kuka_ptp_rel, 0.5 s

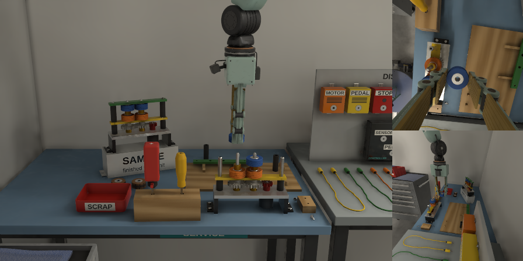R joints -11 45 108 -1 25 -49, 768 135 189, 2 -1 -100, 87 -49 2, 47. Torso joints 328. Camera -236 840 563, 84 -47 -29, -49 -87 0

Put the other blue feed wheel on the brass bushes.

PTP_REL {A1 -3.61, A2 -1.86, A3 6.53, A4 -0.15, A5 -4.66, A6 3.76}
GRIP(38.3)
